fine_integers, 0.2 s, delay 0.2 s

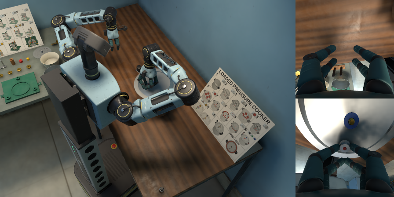R 308 -84 218, -17 -5 -98, 25 -97 0, 20, tips 18 -18 130, 19 18 131, -19 6 127, -19 -6 127. L 364 296 222, 0 0 -100, -41 -91 0, 39, tips 18 28 131, 19 -28 131, -19 -27 131, -19 27 131. Base. Camera -290 -797 1282, 40 47 -78, 76 -65 0
30782,-8386,21819,30799,3924,-2755,1967,1825,-1775,13002,1857,1812,13103,-1857,593,12671,-1857,-644,12668,36353,29649,22181,-30701,6534,39,3937,1799,2772,13129,1857,-2785,13102,-1857,-2749,13115,-1857,2734,13089,0,0,0

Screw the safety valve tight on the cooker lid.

30667,-8399,22011,30796,3989,-2757,701,1829,-1890,13010,1857,1914,13103,-1857,696,12672,-1857,-746,12669,36339,29660,22190,-30689,6531,38,3957,1802,2769,13132,1857,-2762,13101,-1857,-2733,13120,-1857,2723,13116,16,-6,5
